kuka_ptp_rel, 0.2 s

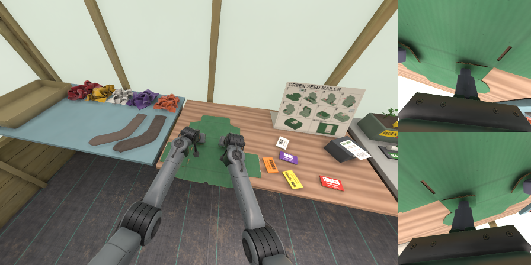R joints 40 -11 -8 63 18 -67 4, 750 -117 30, 58 5 -81, 15 97 17, 0. L joints 49 -10 -11 48 -11 -60 22, 770 27 30, 55 -22 -81, 14 98 -17, 0. Torso joints 319. Base. Camera 240 5 672, 68 4 -74, 6 -100 0

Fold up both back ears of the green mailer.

R: PTP_REL {A1 -1.72, A2 2.26, A3 -4.49, A4 7.64, A5 3.41, A6 -6.03, A7 -0.58}
R: GRIP(0.5)
L: PTP_REL {A1 -3.03, A2 0.77, A3 -0.38, A4 9.87, A5 -0.96, A6 -6.87, A7 0.69}
L: GRIP(0.2)
